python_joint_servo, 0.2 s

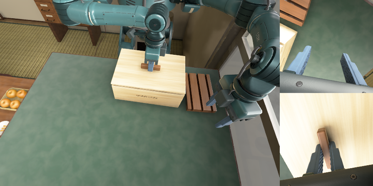R joints 98 4 -85 87 -83 96 -6, 415 60 878, 0 -1 -100, -100 3 0, 14. L joints 104 29 -95 47 -78 97 -56, 616 270 926, 3 -9 -100, 97 26 1, 61. Torso joints 235. Base. Camera 828 56 1342, -52 -5 -85, -12 99 2
right.servo_j([1.706, 0.076, -1.486, 1.511, -1.446, 1.678, -0.097])
right.gripper.move(0.014)
left.servo_j([1.822, 0.504, -1.660, 0.815, -1.353, 1.686, -0.982])
left.gripper.move(0.061)
torso.move(0.235)
base.move(0.000, 0.000, 0.000)

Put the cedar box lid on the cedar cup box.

right.servo_j([1.700, 0.083, -1.486, 1.521, -1.451, 1.668, -0.104])
right.gripper.move(0.000)
left.servo_j([1.822, 0.505, -1.660, 0.816, -1.353, 1.686, -0.981])
